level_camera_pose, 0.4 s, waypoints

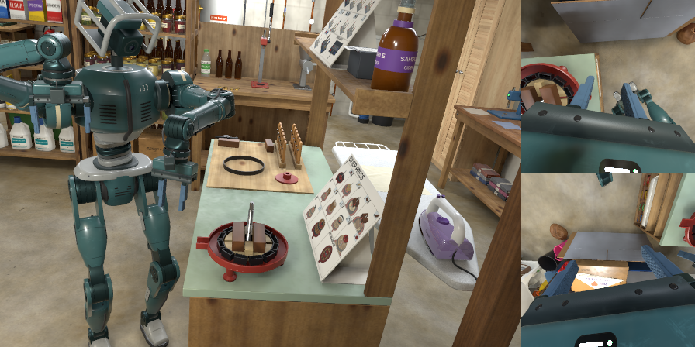R -485 389 1056, 0 100 0, 95 0 30, 110. L -188 558 1000, -5 98 -17, -97 -1 25, 47. Base. Camera 798, 4 41 91, 100 -9 0
R379597514500600500595500530110 L453639500495598483403499525047 B500500500

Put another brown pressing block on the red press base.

L462639530501600493402499480049
